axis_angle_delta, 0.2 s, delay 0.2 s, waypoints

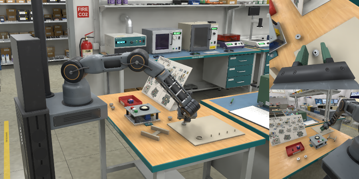R 587 -205 61, 41 71 -58, 87 -49 1, 40. Base. Camera -352 -1328 666, 47 83 -30, 87 -49 0

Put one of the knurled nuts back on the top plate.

position: 0.0 0.2 -1.2; rotation: 0.34 0.81 -0.47 0.1
base: 0.0 0.0 0.0
